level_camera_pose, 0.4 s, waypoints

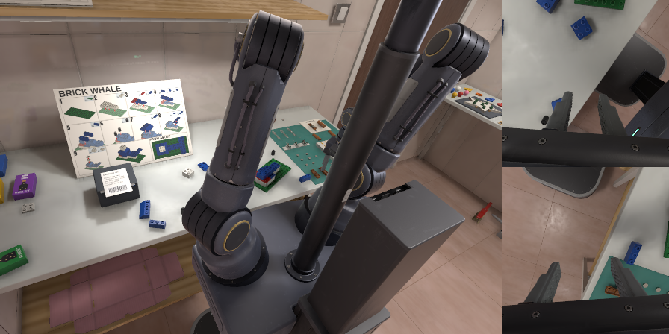R 382 629 782, 0 100 0, -81 0 59, 66. L 32 606 696, 0 100 0, 82 0 -57, 34. Base. Camera 1551, 9 63 77, 99 -13 0
R595657445500600500419500559066 L508652424500600500582500443034 B500500500

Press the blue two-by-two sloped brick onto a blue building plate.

R595657446500600500419500559066 L483676413500600500599500488029
